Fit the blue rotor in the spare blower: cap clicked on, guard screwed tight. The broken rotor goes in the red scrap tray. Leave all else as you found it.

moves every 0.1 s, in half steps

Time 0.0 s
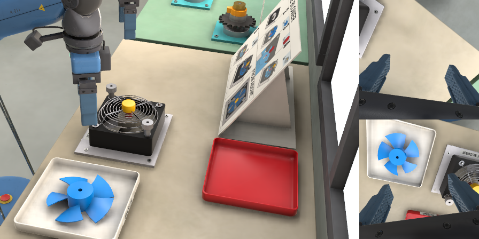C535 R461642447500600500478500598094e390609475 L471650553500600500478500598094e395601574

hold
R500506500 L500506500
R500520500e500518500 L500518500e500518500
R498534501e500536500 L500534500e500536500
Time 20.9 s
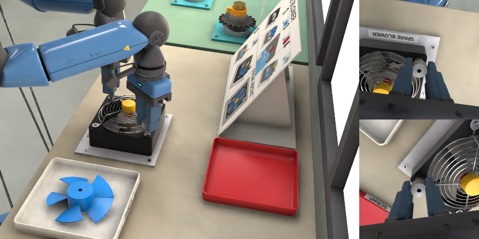C535 R490670473500600500426500567024e415620445 L465670509500600500513500599025e400620554

R502500499500384500500 L501500497500382500500
R502500499500384500500 L501500497500382500500
R502500499500384500500 L501500497500384500500
R502500499500386500500 L501500497500384500500
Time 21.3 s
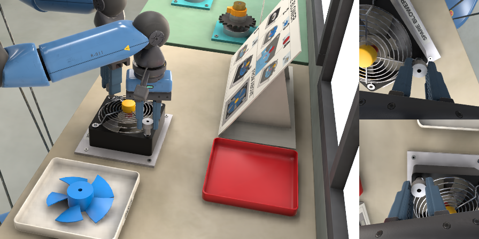C535 R490670473500600500401500484024e416620445 L465670509500600500431500572025e400620554

R502500499500384500500 L501500497500382500500
R502500499500384500500 L501502497500382500500
R502500499499384498500 L501502497500384500500
R502500499499384498500 L501502497500384500500
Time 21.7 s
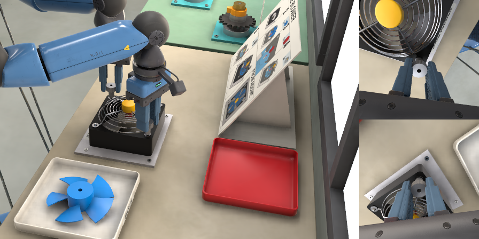C535 R490670473500600500451500413024e416620445 L465670509500600500400500491025e400620554

R502500499500384500500 L501502497500382500500
R502500499500392500500 L501502497500390500500
R502500499500434500500 L501502497500432500500
R502500499500478500500
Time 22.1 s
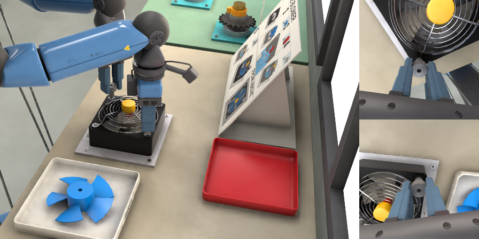C535 R490670473500600500511500401024e416620445 L465669509500600500425500434025e400620554

L501502497500496500500
hold
R502500499500502500511 L501502497500500500510
hold
hold
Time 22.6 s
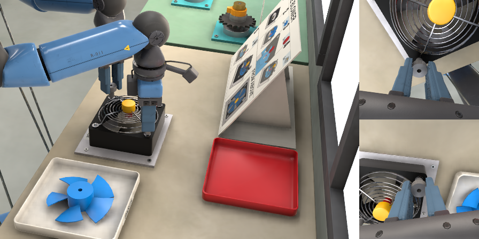C535 R490670473500600500511500401030e416620445 L465669509500600500425500434026e400620554

hold
hold
hold
R498500501500508500500 L498498501500508500500
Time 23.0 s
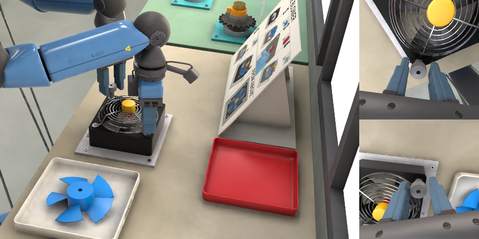C535 R490670473500600500510500401035e416620445 L466670508500600500425500434035e400620554

R498500501500548500500 L498498501500550500500
R500500500500594500500 L498500501500594500500
R500500500500612500500 L500500500500612500500
R500500500500616500500 L500500500500614500500
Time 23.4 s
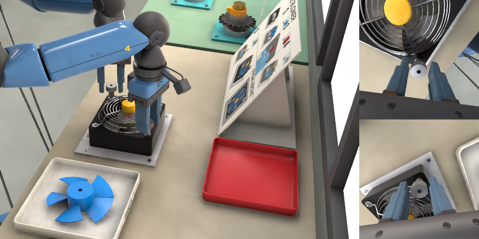C535 R490670473500600500453500412035e416620445 L465670509500600500401500488035e400620554

R500500500500616500500 L500500500500616500500
R500500500500616500500 L500500500500616500500
R500500500500616500500 L500500500500616500500
R500500500500616500500 L500500500500616500500
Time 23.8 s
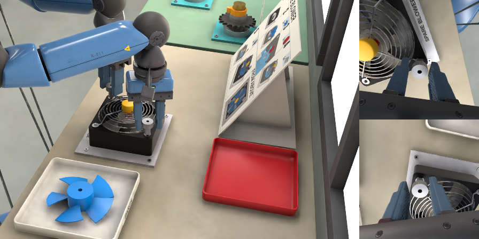C535 R490670473500600500400500493035e416620445 L465670509500600500437500577035e400620554

R500500500500616500500 L500500500500616500500
R500498500500616500500 L500498500500616500500
R500498500500616500500 L500498500500616500500
R500500500500616500500 L500500500500616500500
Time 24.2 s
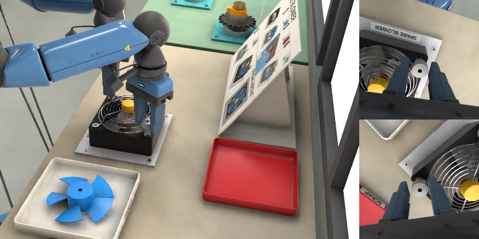C535 R490670473500600500432501573035e416620445 L466670509500600500521500598035e400620554

R498500501500614500500 L500500500500614500500
R498500501500614500500 L500500500502616499500
R500500500502616499500 L500500500502616499500
R500500500502616499500 L500500500500616500500
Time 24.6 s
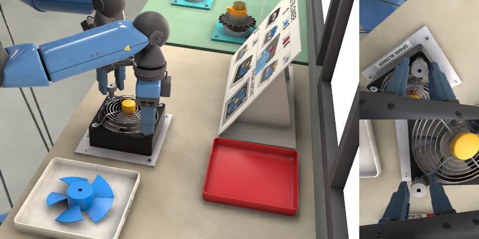C535 R490670473501600500514500599035e416620445 L466670509500600500589500545035e400620554

R499498498500616500500 L500500500500616500500
R499498498500616500500 L500498500500616500500
R500500500500616500500 L498498501500616500500
R500500500500616500500 L500500500500616500500
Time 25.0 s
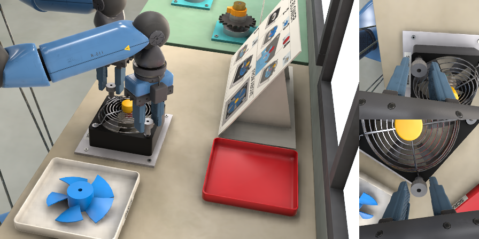C535 R490670473500600499586500550035e416620445 L465670509500600500591500458035e400620554

R500500500502616499500 L500500500502616499500
R500500500502608499465 L500500500502606499465
R500500500500566500500 L500500500500566500500
R500498500500522500500
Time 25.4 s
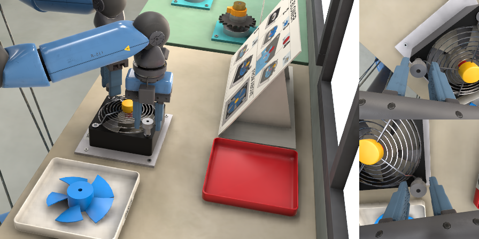C535 R490670473500600500599500490035e416620445 L466670509500600500549500413035e400620554

hold
L500500500500500500500
hold
R503500501500492500500 L501500497500492500500
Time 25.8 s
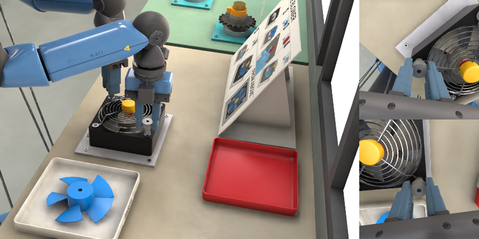C535 R490670473500600500600500490024e415620445 L465670509500600500549500413024e400620554

R503500501500450500500 L501500497500450500500
R503500501500406500500 L501500497500406500500
R501500502500386500500 L501500497500386500500
R500500500500382500500 L501500497499382498500
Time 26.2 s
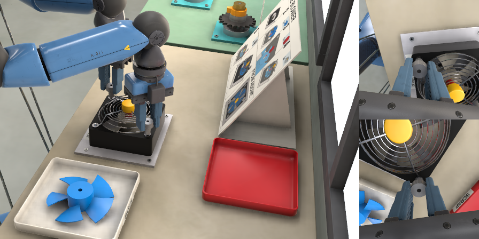C535 R490670473500600500582500557024e416620445 L465670509500600500594500465024e400620554

R500500500500382500500 L501500497499382498500
R500500500500382500500 L501500497500382500500
R500500500500384500500 L501500497499382498500
R500500500500384500500 L501500497499382498500
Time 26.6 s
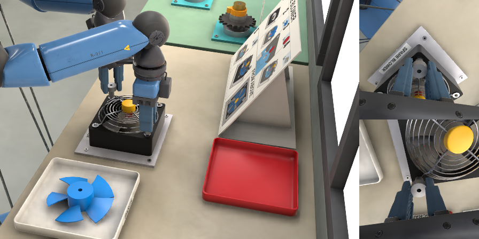C535 R490670473500600500506500600024e415620445 L465670509500600501586500552024e400620554

R500500500500384500500 L501500497499382498500
R500500500500386500500 L501500497499384498500
R502500499500384500500 L501500497499384498500
R502500499500384500500 L501500497499382498500
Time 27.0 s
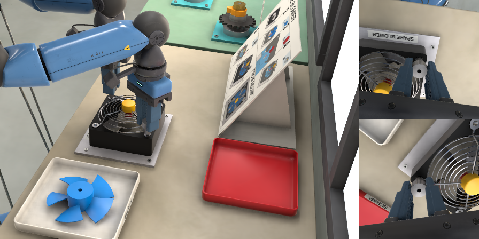C535 R490670473500600500426500567024e416620445 L465670509500600500514500599024e400620554

R502500499500384500500 L501500497499382498500
R502502499500384500500 L501500497500382500500
R502502499500384500500 L501500497500382500500
R502502499500384500500 L499500498499382498500
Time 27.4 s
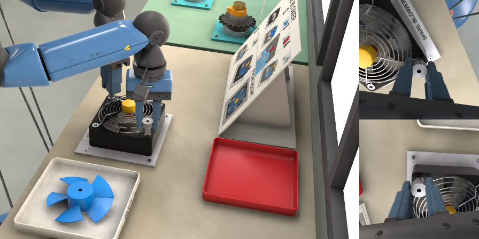C535 R490670473500600500400500495024e416620445 L465670509500600500440500580024e400620554

R502502499500384500500 L501500497499382498500
R502502499500384500500 L501500497498382501500
R502502499499384498500 L501500497497382499500
R502502499500384500500 L501500497499382498500
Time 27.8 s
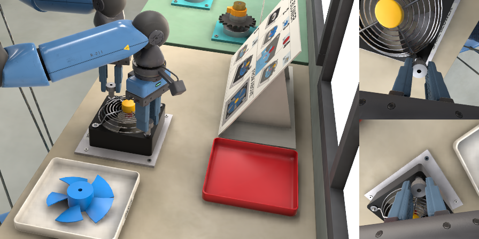C535 R490670473500600500451500413024e416620445 L465670509500600500400500491024e400620554

R502502499500384500500 L501500497500384500500
R502502499500392500500 L501500497500392500500
R502502499500434500500 L501500497499432498500
L501500497499474498500
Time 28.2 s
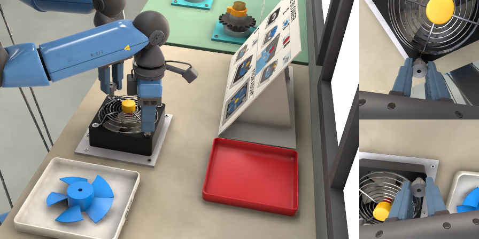C535 R490670473500600500511500401024e416620445 L465670509500600500425500434024e400620554

L501500497500494500500
hold
hold
R502502499500500500510 L501500497500500500511
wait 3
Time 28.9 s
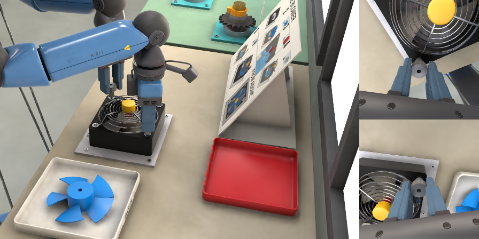C535 R490670473500600500512500401033e416620445 L466670509500600500425500434034e400620554

hold
hold
R500498500500508500500 L498500501500508500500
R500498500499550498500 L498500501500550500500
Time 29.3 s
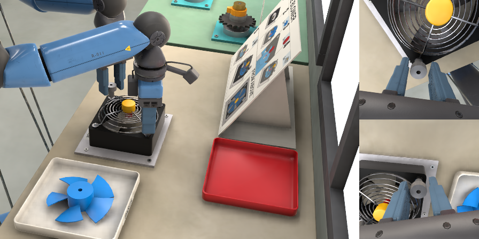C535 R490670473500600500504500400034e416620445 L466670508500600500420500440035e400620554

R500500500499594498500 L498500501500594500500
R498500501500612500500 L500500500500612500500
R500500500502616499500 L500500500500614500500
R500500500502616499500 L500500500500614500500
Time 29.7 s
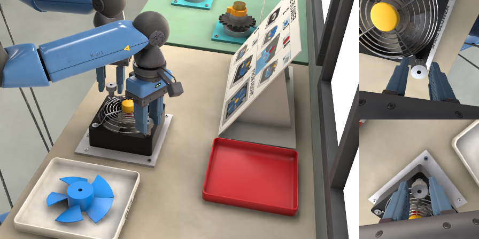C535 R490670473501600500427501432034e415620445 L465670509500600500402500521035e400620554

R500500500500616500500 L500500500500616500500
R500500500500616500500 L500498500500616500500
R500500500500616500500 L500498500500616500500
R500500500501616502500 L500500500500616500500
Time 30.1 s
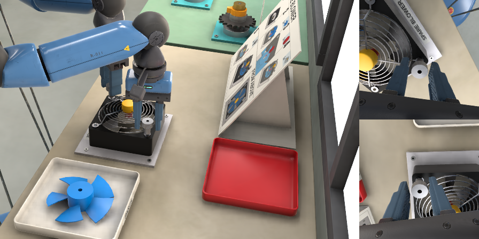C535 R490670473500600500401500515034e415620445 L465670509501600500455500589035e400620554

R500498500500616500500 L500500500501616502500
R500498500500616500500 L500500500501616502500
R500500500500616500500 L500500500500616500500
R500500500500614500500 L500500500500616500500
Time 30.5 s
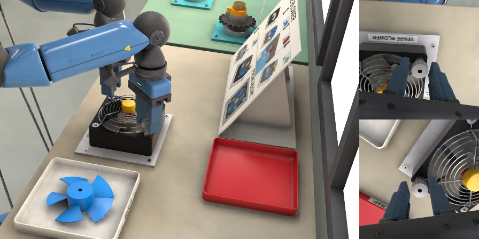C535 R490670473500600500450500587034e416620445 L466670509500600500542500591035e400620554

R498500501502614499500 L500500500500616500500
R498500501502616499500 L500500500500616500500
R500500500500616500500 L498500501500614500500
R500498500500616500500 L500498500500614500500
